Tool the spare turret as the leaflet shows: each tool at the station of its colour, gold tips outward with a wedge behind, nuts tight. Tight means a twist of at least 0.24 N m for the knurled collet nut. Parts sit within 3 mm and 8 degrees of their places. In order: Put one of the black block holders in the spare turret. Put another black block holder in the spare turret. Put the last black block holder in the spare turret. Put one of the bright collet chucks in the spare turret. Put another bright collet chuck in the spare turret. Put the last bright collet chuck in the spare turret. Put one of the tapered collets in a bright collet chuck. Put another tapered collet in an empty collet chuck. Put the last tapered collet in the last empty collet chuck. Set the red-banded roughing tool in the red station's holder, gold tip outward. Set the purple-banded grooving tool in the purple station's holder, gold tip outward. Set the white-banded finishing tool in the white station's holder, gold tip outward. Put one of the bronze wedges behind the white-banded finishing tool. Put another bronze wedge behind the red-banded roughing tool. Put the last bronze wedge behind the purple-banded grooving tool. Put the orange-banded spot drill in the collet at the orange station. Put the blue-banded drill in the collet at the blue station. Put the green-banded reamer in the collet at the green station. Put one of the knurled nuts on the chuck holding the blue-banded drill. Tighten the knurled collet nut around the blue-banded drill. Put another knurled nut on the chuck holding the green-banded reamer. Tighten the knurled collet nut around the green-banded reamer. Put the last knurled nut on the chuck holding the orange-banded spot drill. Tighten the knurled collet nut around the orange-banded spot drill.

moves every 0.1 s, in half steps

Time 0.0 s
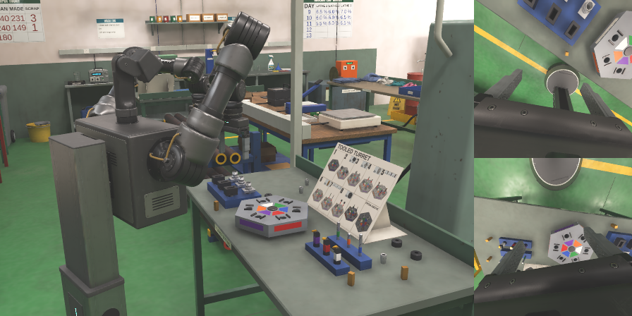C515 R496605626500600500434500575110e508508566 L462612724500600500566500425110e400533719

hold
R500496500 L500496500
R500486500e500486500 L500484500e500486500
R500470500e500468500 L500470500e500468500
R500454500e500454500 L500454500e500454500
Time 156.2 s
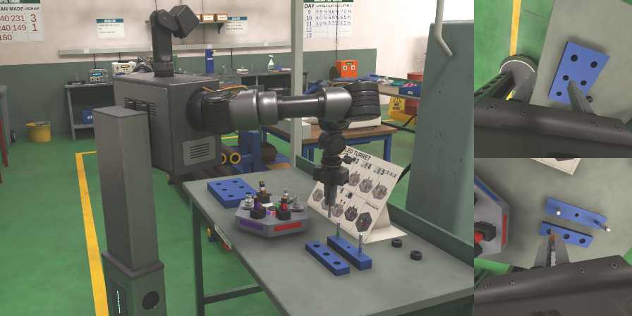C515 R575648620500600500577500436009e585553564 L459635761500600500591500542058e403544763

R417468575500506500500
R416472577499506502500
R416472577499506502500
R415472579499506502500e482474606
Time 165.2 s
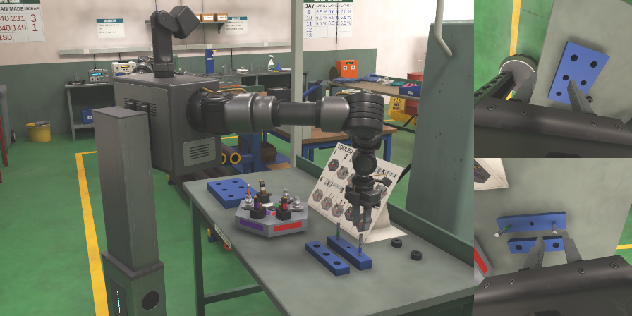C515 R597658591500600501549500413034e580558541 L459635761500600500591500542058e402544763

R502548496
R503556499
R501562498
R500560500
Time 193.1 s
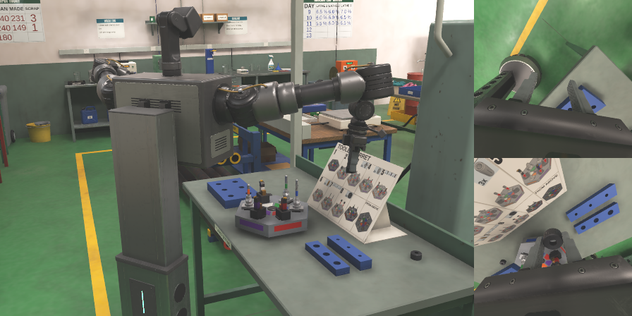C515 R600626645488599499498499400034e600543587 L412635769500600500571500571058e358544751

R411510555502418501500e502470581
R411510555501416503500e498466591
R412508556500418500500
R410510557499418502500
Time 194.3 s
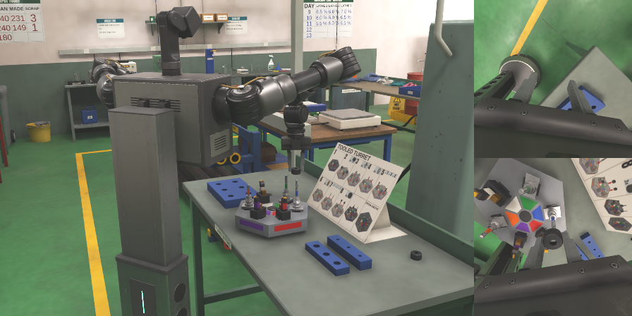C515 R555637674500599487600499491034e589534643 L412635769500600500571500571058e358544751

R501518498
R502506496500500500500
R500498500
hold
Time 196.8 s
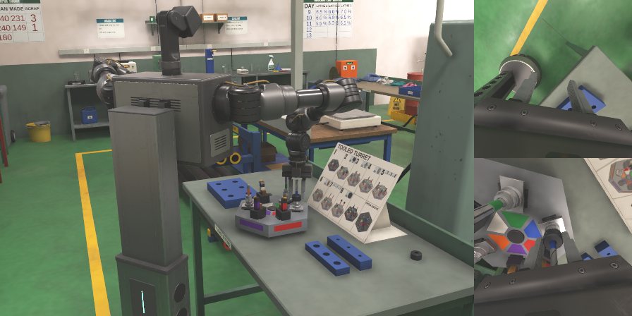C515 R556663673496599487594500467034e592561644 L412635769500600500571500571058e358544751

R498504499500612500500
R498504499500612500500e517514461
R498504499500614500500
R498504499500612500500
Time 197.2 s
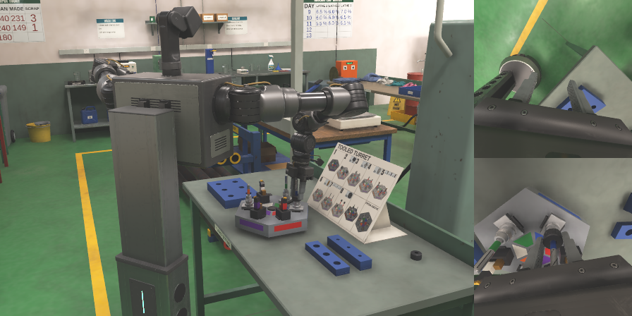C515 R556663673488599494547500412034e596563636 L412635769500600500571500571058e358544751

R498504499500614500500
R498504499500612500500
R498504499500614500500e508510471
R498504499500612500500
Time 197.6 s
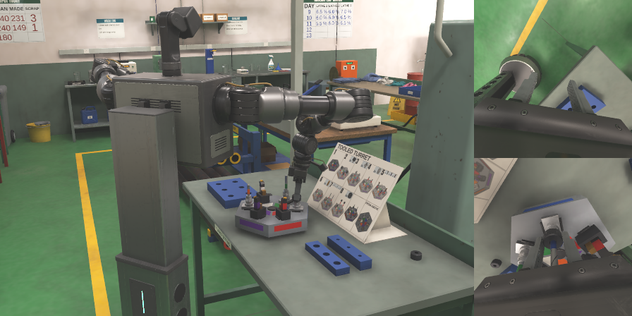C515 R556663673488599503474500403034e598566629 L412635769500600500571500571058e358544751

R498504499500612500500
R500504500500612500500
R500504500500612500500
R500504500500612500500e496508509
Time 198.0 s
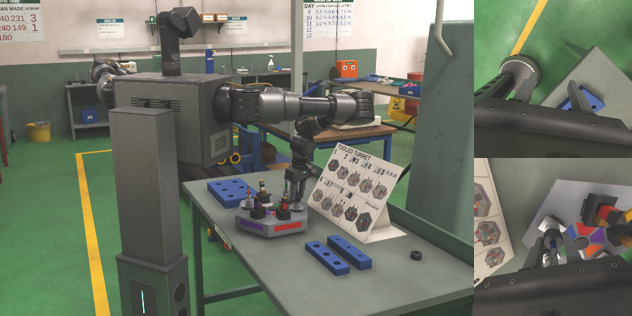C515 R556663673493599511416500446034e599569626 L412635769500600500571500571058e358544751

R498504499500612500500
R498504499500612500500
R498504499500606500500e491504531
R498504499500572500500
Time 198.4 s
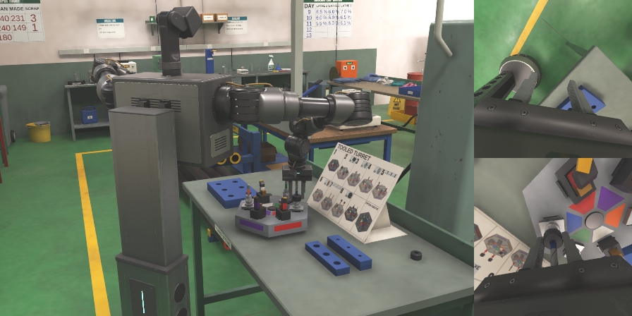C515 R556663673502599513401500517034e598569630 L412635769500600500571500571058e358544751

hold
hold
hold
R498504499500502500511
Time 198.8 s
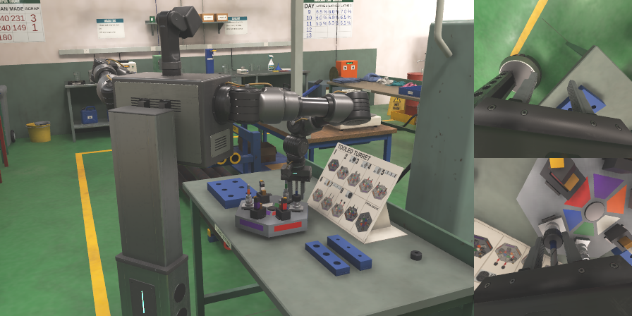C515 R556663673504599513405500530034e597569631 L412635769500600500571500571058e358544751

hold
R498504499500500500500
hold
R500500500500492500500
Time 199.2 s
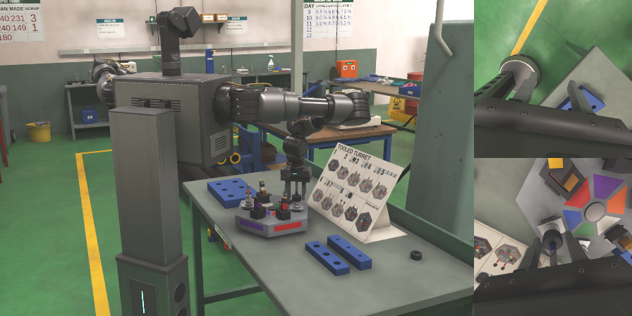C515 R556663673504599513405500530045e597570631 L412635769500600500571500571058e358544751

R500498500497456501500
R500498500493416501500
R500498500491390500500e501490498
R500500500492386499500
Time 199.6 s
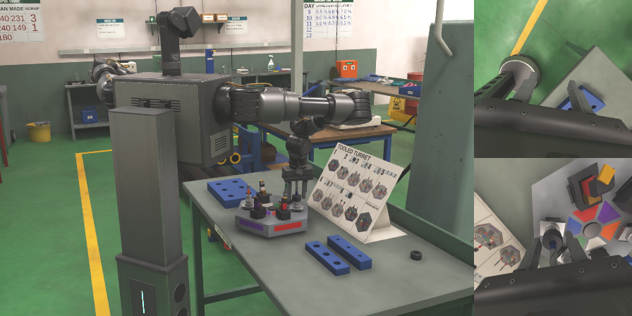C515 R556663673498600509403500476045e598569630 L412635769500600500571500571058e358544751

R500500500493382497500
R500500500493384495500e491488525
R500498500494382493500
R501498498496384494500
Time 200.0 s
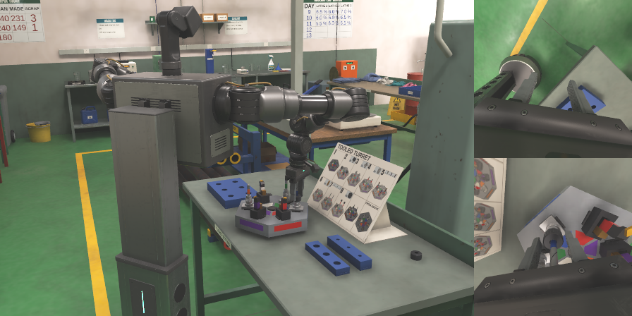C515 R556663673497600502448500414045e597566634 L412635769500600500571500571058e358544751

R499500497496384494500e491488526
R501500498499384493500
R500500500500384496500
R500500500501382498500
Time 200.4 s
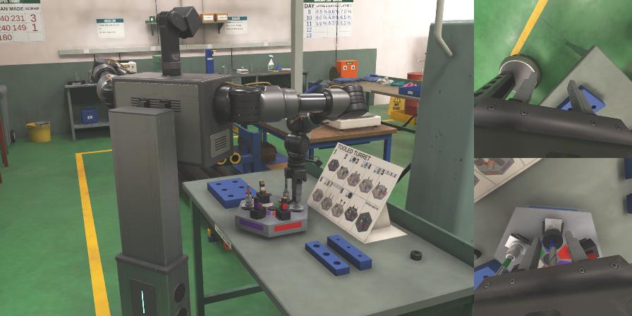C515 R556663673500600500524500403045e595565638 L412635769500600500571500571058e358544751

R500500500500382500500e497490507
R500500500500384500500
R500500500500384500500
R500498500500382500500
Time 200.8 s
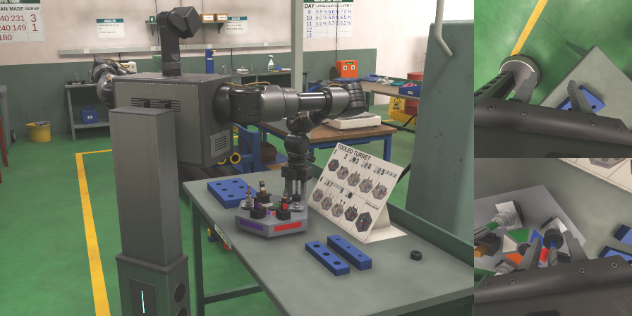C515 R556663673500600500580500440045e595563639 L412635769500600500571500571058e358544751

R500500500500384500500e501490503
R500500500500382500500
R500500500499384502500
R500498500499382502500e498488504 Le502500501
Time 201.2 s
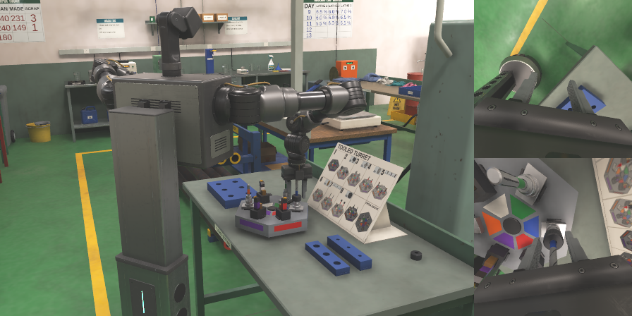C515 R556663673500600500597500523045e595562639 L412635769500600500571500571058e358544751

R501500498500384500500
R500500500500384500500
R498500499500382500500
R500500500500382500500e498488506
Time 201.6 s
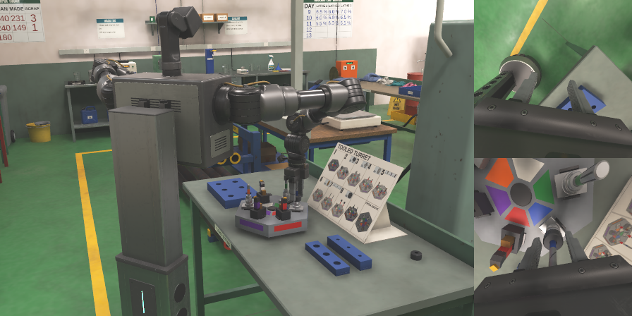C515 R555663673500600500553500585045e594560640 L412635769500600500571500571058e358544751

R500500500500382500500
R500500500500384500500
R500498500499384502500
R500500500499390502500e498486506
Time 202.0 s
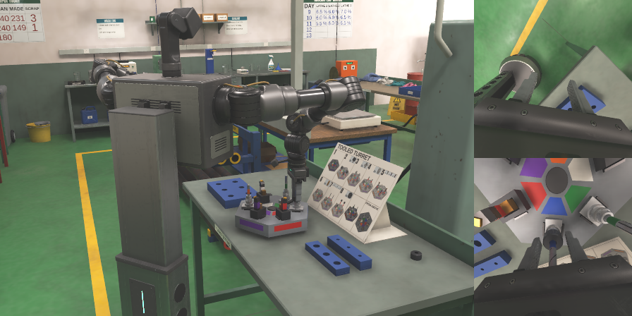C515 R556663673500600500478500597045e594559641 L412635769500600500571500571058e358545751

R500500500500426500500
hold
R499500497500494500500
R501500498
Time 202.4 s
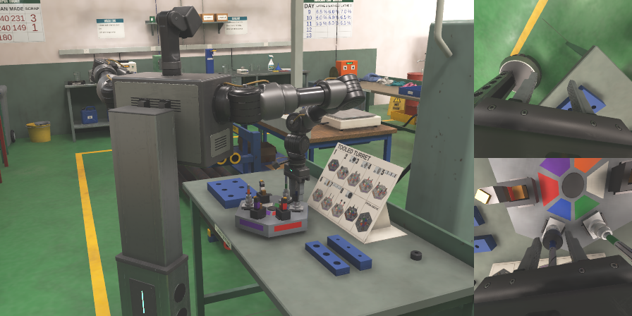C515 R555663673500600500456500590045e593557642 L412635769500600500571500571058e358544751

hold
hold
hold
R500500500500500500460
R500500500500500500460
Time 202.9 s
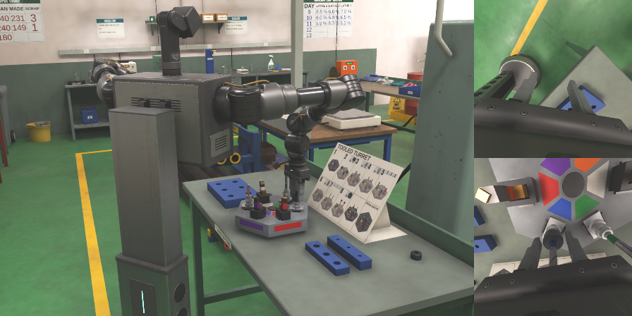C515 R556663673500600500456500590045e593557642 L412635769500600500571500571058e358544751

R500500500500500500460
R500500500500500500463
R500500500500508500500
R500500500500544500500
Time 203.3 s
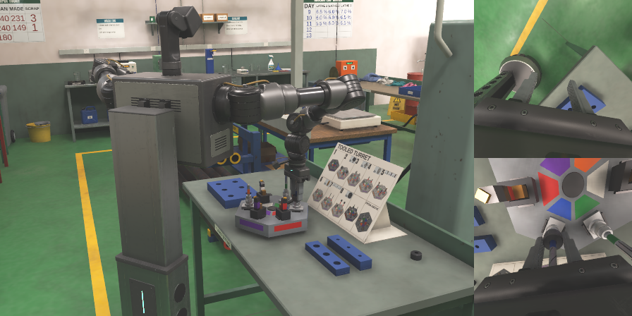C515 R556663673500600500457500590034e593557642 L412635769500600500571500571058e358544751

R500500500500584500500
R500500500500608500500
R500500500500614500500
R500500500500618500500e502508496
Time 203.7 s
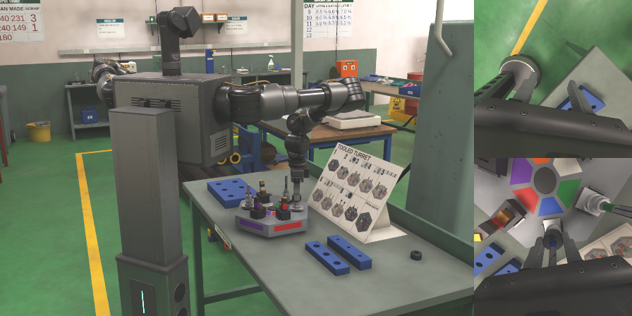C515 R556663673500600500518500598034e594559641 L412635769500600500571500571058e358544751

R500500500500618500500
R498500499500616500500
R498500499500616500500e502508496
R498500499500616500500
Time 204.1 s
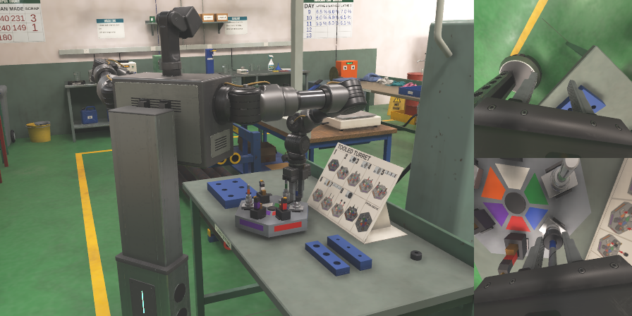C515 R556663673500600500577500564034e594561640 L412635769500600500571500571058e358544751

R498500499500618500500
R498500499500616500500
R498500499500616500500e500502500
R498500499500616500500
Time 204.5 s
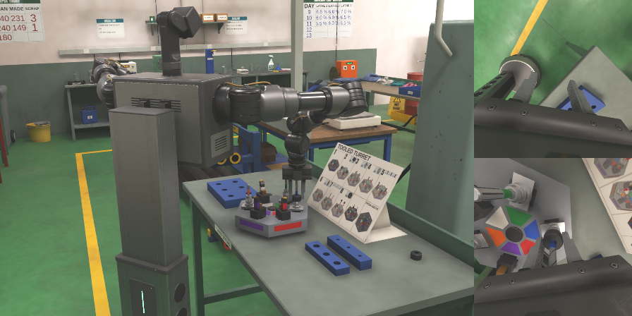C515 R556663673500600500600500491034e595562639 L412635769500600500571500571058e358544751

R498500499500616500500
R498500499500616500500
R498500499500616500500
R499500497500618500500e502506496
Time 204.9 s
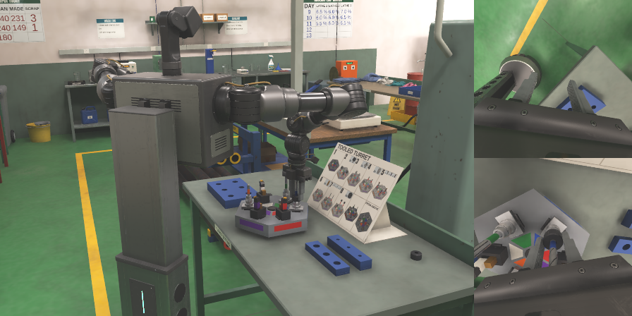C515 R556663673500600500557500418034e595564638 L412635769500600500571500571058e358544751

R498500499500616500500
R498500499500616500500
R498500499500618500500
R498500499500616500500e502508496
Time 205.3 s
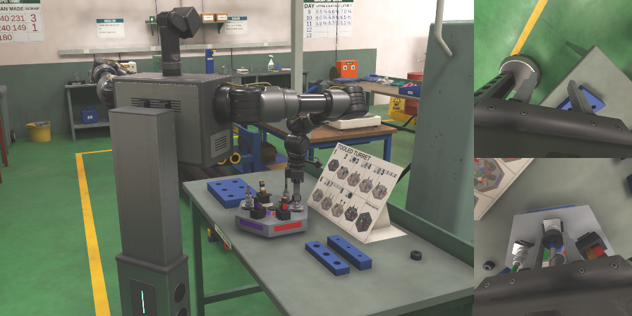C515 R556663673500600500483500401034e595566637 L412635769500600500571500571058e358544751

R498500499500616500500
R500500500500616500500
R500500500500618500500e502506496
R500500500500618500500
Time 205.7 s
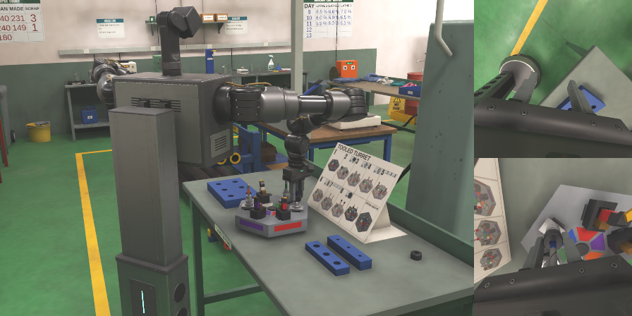C515 R556663673500600500418500442034e595567637 L412635769500600500571500571058e358544751

R500500500500616500500
R500500500500616500500e501502498
R500500500500610500500
R500500500500574500500
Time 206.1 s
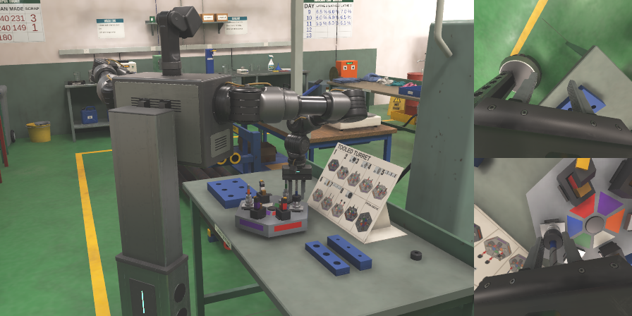C515 R556663673500600500401500515034e595568636 L412635769500600500571500571058e358544751

R500500500500532500500
hold
hold
R500500500500500500511
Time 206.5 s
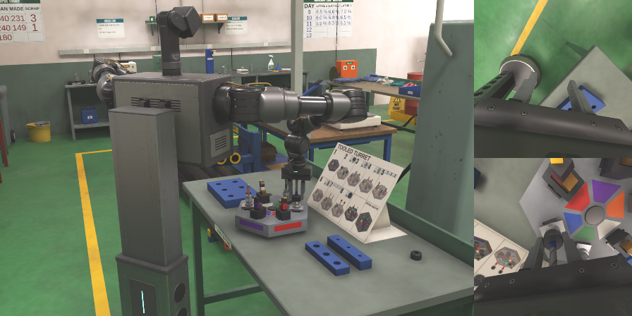C515 R556663673500600500404500529034e595568636 L412635769500600500571500571058e358544751

hold
hold
hold
R498498499500492500500
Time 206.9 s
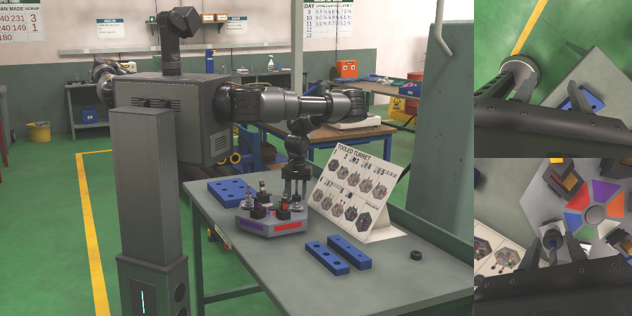C515 R556664673500600500404500529045e595568636 L412635769500600500571500571058e358544751

R498498499500454500500
R500500500500410500500
R500500500500384500500
R500500500500378500500e500488504
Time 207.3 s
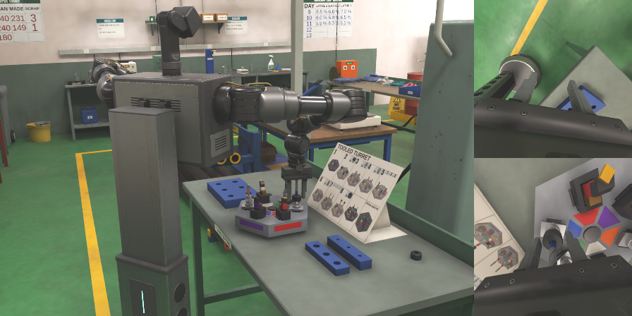C515 R556663673500600500402500481045e595568636 L412635769500600500571500571058e358544751

R501500498500376500500
R501500498500376500500
R500500500500376500500
R500500500500374500500e497490507
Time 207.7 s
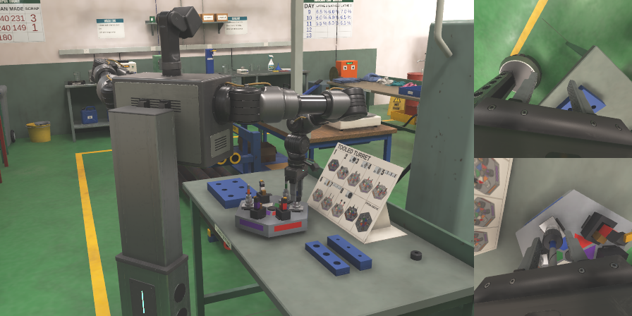C515 R556663673500600500458500409045e595567637 L412635769500600500571500571058e358544751

R500500500500374500500
R500498500500376500500
R500500500500376500500e498492506
R500500500500376500500
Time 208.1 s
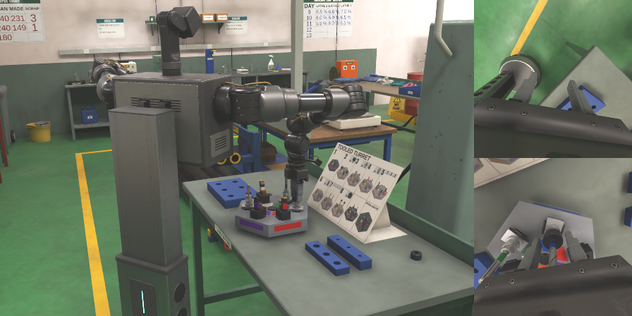C515 R556663673500600500539500408045e595565638 L412635769500600500571500571058e358544751

R500500500500376500500
R501498498500376500500e498490504
R500498500500376500500
R500500500500376500500
